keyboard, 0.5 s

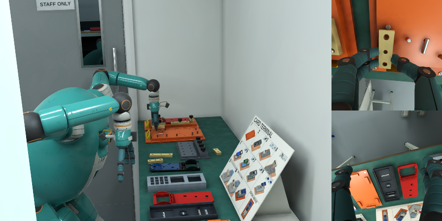R -159 550 1333, 0 100 2, 12 -2 99, 126, tips 0 -75 146, 12 74 147, -12 74 147. L -79 669 2229, 2 100 6, 7 6 -100, 17, tips 0 15 143, 12 -19 146, -12 -19 146. Base. Camera 720, -1 25 97, 100 4 0

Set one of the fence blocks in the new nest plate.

L> d1 r27 x15
